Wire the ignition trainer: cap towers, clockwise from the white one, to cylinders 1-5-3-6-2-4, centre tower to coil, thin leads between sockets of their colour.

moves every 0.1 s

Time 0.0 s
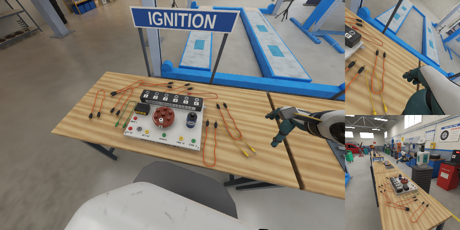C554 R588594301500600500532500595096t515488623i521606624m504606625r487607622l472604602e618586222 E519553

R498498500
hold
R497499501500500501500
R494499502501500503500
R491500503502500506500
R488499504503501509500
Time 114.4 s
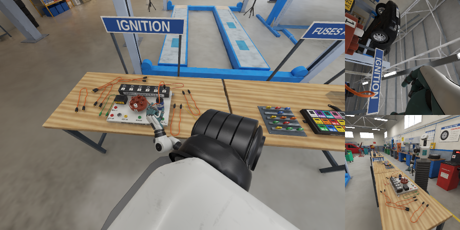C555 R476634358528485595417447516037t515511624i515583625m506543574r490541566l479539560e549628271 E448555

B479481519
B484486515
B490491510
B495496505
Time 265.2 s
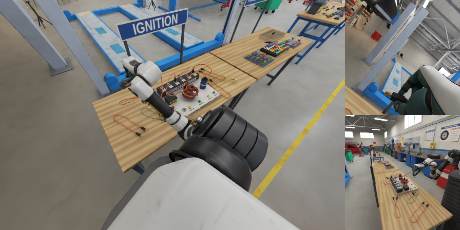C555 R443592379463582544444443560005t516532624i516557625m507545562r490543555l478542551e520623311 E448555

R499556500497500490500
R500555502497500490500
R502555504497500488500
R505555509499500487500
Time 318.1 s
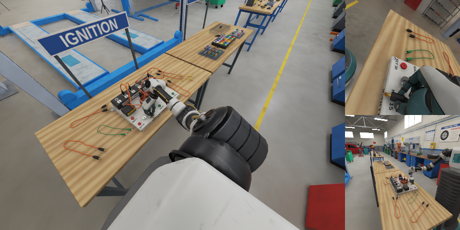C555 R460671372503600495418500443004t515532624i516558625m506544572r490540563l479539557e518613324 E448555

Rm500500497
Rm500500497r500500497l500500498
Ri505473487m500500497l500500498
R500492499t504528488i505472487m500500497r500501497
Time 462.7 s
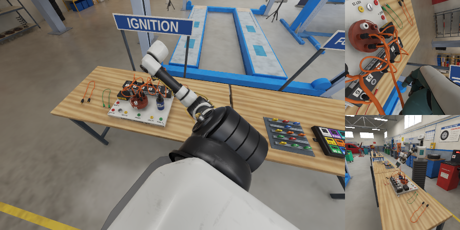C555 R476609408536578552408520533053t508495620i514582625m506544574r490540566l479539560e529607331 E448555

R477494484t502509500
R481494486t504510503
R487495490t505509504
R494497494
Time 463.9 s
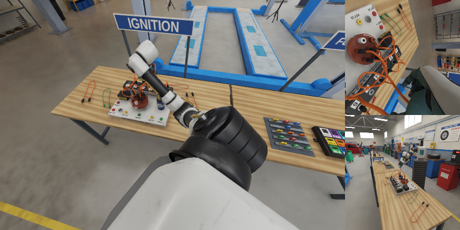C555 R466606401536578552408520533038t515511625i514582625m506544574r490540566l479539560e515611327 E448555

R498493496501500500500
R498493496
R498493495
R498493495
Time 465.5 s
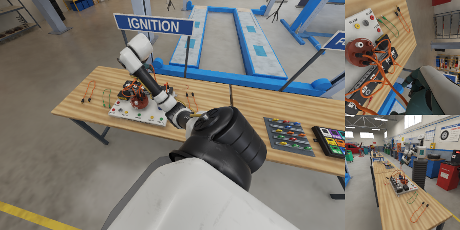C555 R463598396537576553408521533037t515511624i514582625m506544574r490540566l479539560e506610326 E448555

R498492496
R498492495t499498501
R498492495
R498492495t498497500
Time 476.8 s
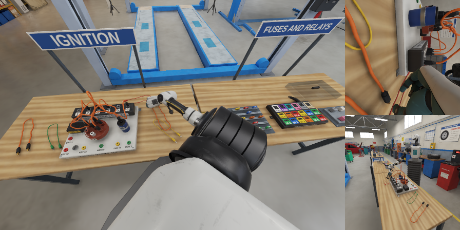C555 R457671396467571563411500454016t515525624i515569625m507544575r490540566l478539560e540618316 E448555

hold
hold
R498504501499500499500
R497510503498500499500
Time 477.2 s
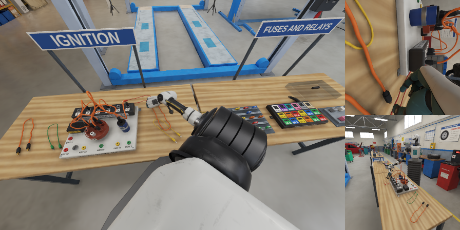C555 R457673396468572562411500454016t515525624i515569625m507544575r490540566l478539560e539618316 E448555

R497513503
R498513502499500499500
R498511500
R498507500
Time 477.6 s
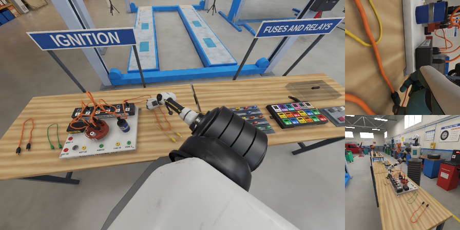C555 R457679397469573561411500454016t515525624i515569625m507544575r490540566l478539560e534618317 E448555

R500505500
R500504500
hold
hold
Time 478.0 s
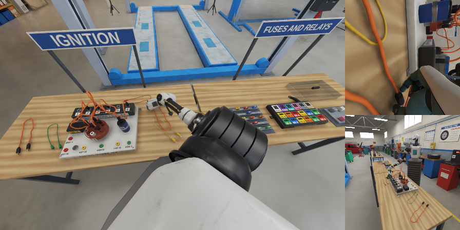C555 R457681398469573561411500454016t515525624i515569625m507544575r490540566l478539560e532618317 E448555

hold
R500499499t500506500i500496500
R500500500
Ri500495500
Rt500505500i500495500
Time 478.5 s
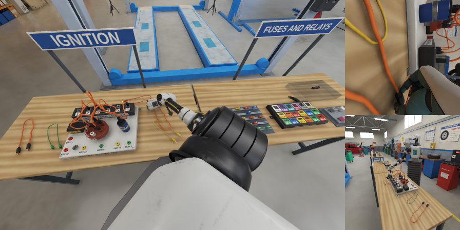C555 R457681398469573561411500454010t515530624i515566625m507544575r490540566l478539560e532618317 E448555

Ri500495500
Rt501504500i501494500
Rt501505500i501493500
Rt501500500i501493500
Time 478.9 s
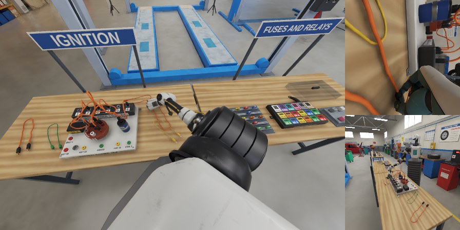C555 R456681398468573561411500454005t515533625i515562627m507544575r490540566l478539560e532618318 E448555

Rt500506498i501492497m500500499
Rt501516494i503483493m500500497r500500497l501501498
Rt503527489i505475488
Rt503527488i505474488m500500497r500500497l501501497
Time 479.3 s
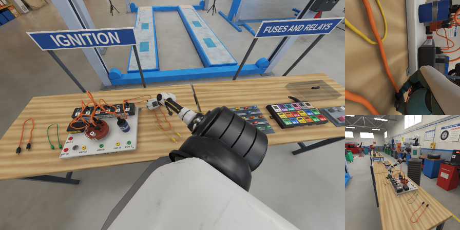C555 R456681398468573561411500454003t515535624i515560625m507544572r490540564l479540558e532618317 E448555

Rm500500497r500500497
Rt503526489i505474488m500500497r500500497l500500498
R500498499i505473488m500500497r500500497l500500498
R500493499t503527489i505472487m500500497r500500497l500500498
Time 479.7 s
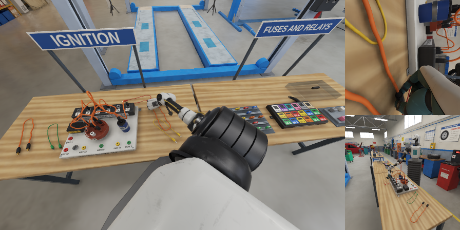C555 R457681398469573561411500454002t515535624i516560626m507544569r490540560l479540555e532618317 E448555

R500485499t503524490i504476489m500500497l500501498
R500477499498501500500t502516495i502483494m500500497r500501497l500501498
R501473500494503500500t502512496i500487495m500500497l500501498
R509470502488507501500t504512496m500500497l500501498
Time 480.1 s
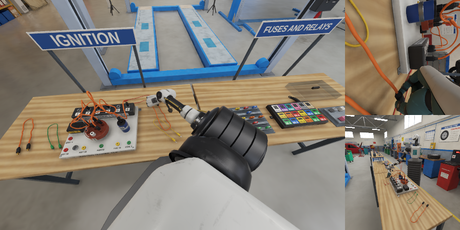C555 R457672398470577557410497457003t514534624i516560626m507544565r490541557l478541552e536617318 E448555

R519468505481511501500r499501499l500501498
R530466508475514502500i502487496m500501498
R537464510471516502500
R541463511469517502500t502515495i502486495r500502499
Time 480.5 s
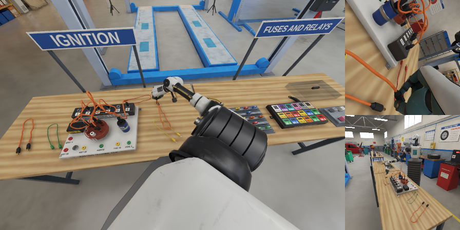C555 R469660401477591535404485477004t516534624i516560626m507545563r490542557l478542551e547607327 E448555

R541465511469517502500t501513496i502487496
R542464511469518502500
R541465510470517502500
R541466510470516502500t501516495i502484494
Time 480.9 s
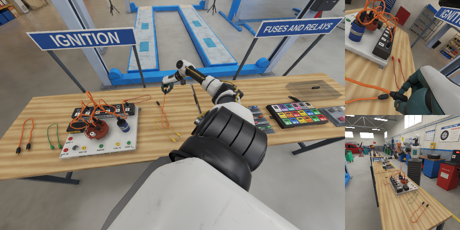C555 R487646404479598497403479511004t516534624i516561626m507545563r490543556l478542551e556590336 E448555

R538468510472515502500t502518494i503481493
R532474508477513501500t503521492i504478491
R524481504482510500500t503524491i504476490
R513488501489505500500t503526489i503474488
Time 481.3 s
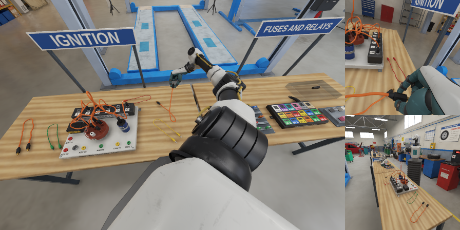C555 R500635407473591468408486536003t515535624i520560626m507545562r490543556l478542551e556581340 E448555

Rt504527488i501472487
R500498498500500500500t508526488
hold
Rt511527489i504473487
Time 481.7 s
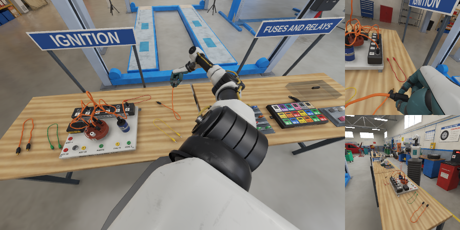C555 R502634407473590465408487538003t514535624i516560626m507545562r490543556l478542551e555581340 E448555

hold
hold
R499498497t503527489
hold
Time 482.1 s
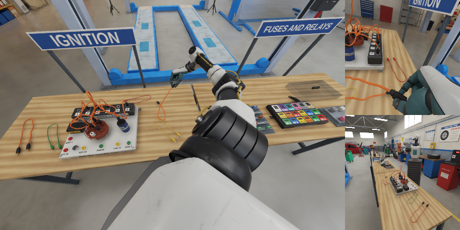C555 R501634407473590465408487537003t520535624i516560625m507545562r490543556l478542551e555581340 E448555

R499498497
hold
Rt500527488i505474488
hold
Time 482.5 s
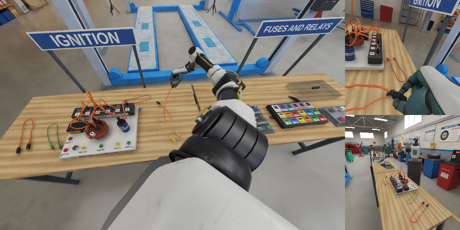C555 R501634407473590465408487537003t519535624i516560625m507545562r490543556l478542551e556581340 E448555

B500500502
B502502513
B506505531
Rt499527488 B509508548
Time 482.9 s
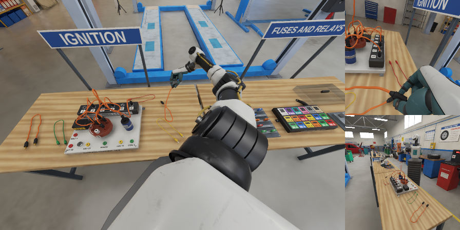C555 R501634407472590465408486537003t518535624i516560625m507545562r490543556l478542551e556581340 E448555

B511510559
B511511562
B510510555
B508508543
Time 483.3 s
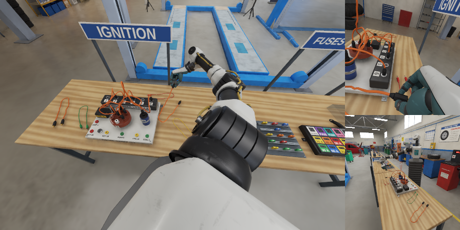C555 R502635407473590465408487537003t514535624i516560625m507545562r490543556l478542551e559581339 E448555

B505504526
B502501513
B504498517
Rt505527488 B510495533
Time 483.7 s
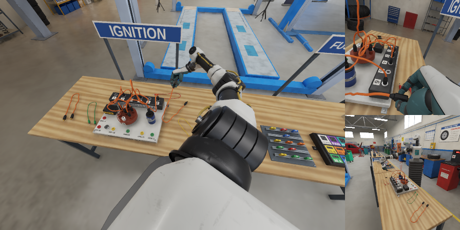C555 R501634408472590465408486538003t513535624i516560625m507545562r490543556l478542551e556581340 E448555

B516493549
B520493558
B520493561
B518493554
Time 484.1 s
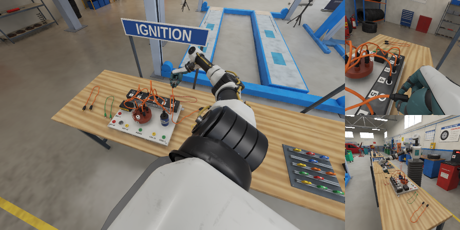C555 R501635407473590465408487537003t512535624i516559625m507545562r490543556l478542551e558582337 E448555

Rt507527489 B513495542
B507497523
Rt510527489
hold
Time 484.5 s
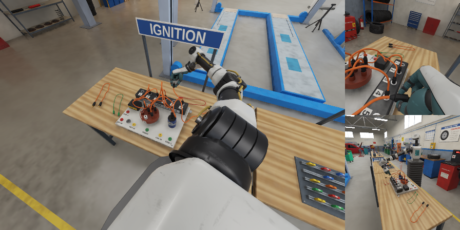C555 R502634406473590465408487537003t511535624i516559625m507545562r490543556l478542551e557581339 E448555

hold
Rt511527488
hold
hold
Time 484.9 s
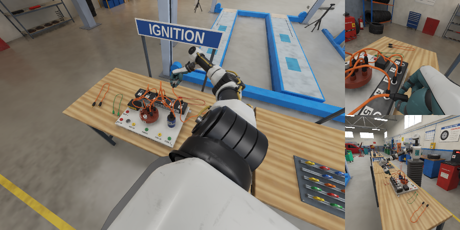C555 R501634407473590465408487537003t514535624i516560625m507545562r490543556l478542551e555581340 E448555

hold
hold
hold
R500502487493505501500
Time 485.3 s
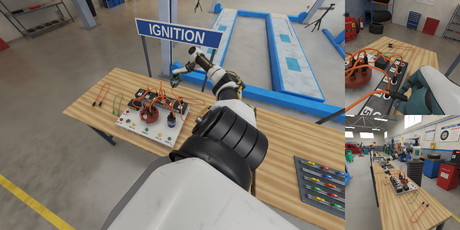C555 R501634407473590465408487537003t517535624i516560625m507545562r490543556l478542551e555581340 E448555

R500508478486509502500t504527488
R501515474482512503500
R501519476480514504500
R501522484482512503500
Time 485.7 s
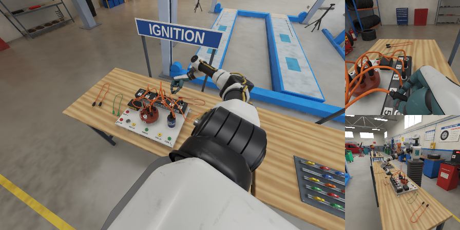C555 R501642397461576448417496556003t518535624i516560625m507545562r490543556l478542551e562581337 E448555

R500523493487508502500
R499520498494504501500
R498516498
R499507498t502527489
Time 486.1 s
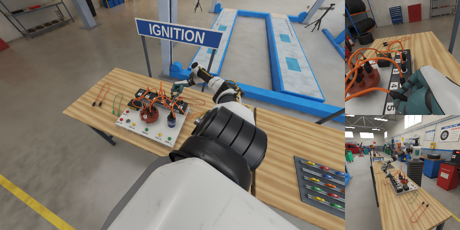C555 R501650396457570444421500561003t518535624i516560625m507545562r490543556l478542551e557588336 E448555

R500501498
hold
hold
hold
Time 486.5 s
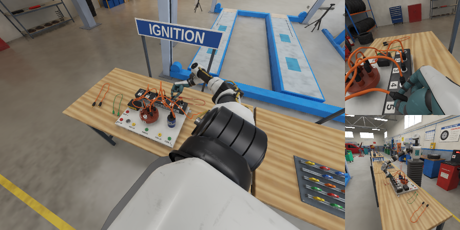C555 R501650396457571444420500561003t516534624i516559625m507545562r490543556l478542551e556589336 E448555

hold
hold
hold
hold
